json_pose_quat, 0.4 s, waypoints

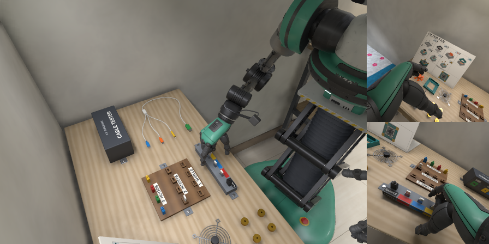R 462 -163 31, 6 20 -98, 98 -20 2, 56, tips 15 -2 125, 15 96 126, 6 43 70, -10 40 66, -22 39 59. L 469 194 284, 45 -66 -60, -81 -59 4, 96, tips 15 12 123, 21 -106 124, 4 -106 125, -13 -107 122, -28 -104 102. Base. Camera 847 171 737, -42 -55 -73, -78 63 -2
{"right": {"position": [0.462, -0.163, 0.031], "rotation": [0.058, -0.768, -0.631, -0.088], "gripper": 0.056, "thumb": [0.015, -0.002, 0.125], "index": [0.015, 0.096, 0.126], "middle": [0.006, 0.043, 0.070], "ring": [-0.010, 0.040, 0.066], "little": [-0.022, 0.039, 0.059]}, "left": {"position": [0.469, 0.194, 0.284], "rotation": [0.221, 0.800, -0.398, 0.391], "gripper": 0.096, "thumb": [0.015, 0.012, 0.123], "index": [0.021, -0.106, 0.124], "middle": [0.004, -0.106, 0.125], "ring": [-0.013, -0.107, 0.122], "little": [-0.028, -0.104, 0.102]}, "base": [0.000, 0.000, 0.000]}

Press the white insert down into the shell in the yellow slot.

{"right": {"position": [0.460, -0.163, 0.005], "rotation": [0.068, -0.769, -0.631, -0.081], "index": [0.015, 0.096, 0.125], "middle": [0.006, 0.044, 0.076], "ring": [-0.010, 0.041, 0.065], "little": [-0.021, 0.039, 0.059]}, "left": {"position": [0.471, 0.193, 0.283], "rotation": [0.221, 0.800, -0.398, 0.390]}}
